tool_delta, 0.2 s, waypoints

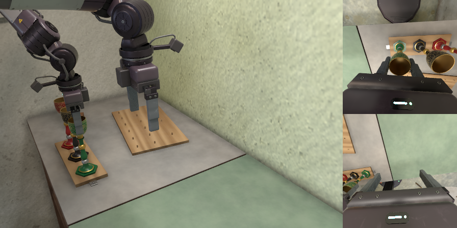R -81 296 650, 0 100 0, 43 0 -90, 110. L -304 415 858, 0 100 0, -37 0 93, 52. Base. Camera 1406, -3 42 91, 100 6 0

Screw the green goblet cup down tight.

R500500500 L500500500500500500511 B500500500
